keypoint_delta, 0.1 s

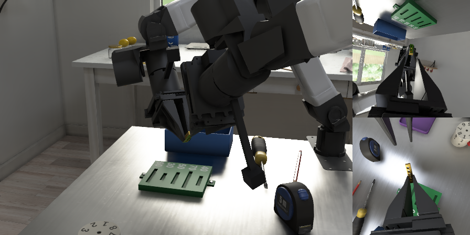R 15 256 670, 22 75 -62, -94 0 -33, 8. L 38 224 604, -28 51 82, -95 -1 -32, 24. Camera 375, 0 32 95, 100 0 0

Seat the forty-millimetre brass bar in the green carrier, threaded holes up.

R500500500492501498507501503 L499503504500498501500499500
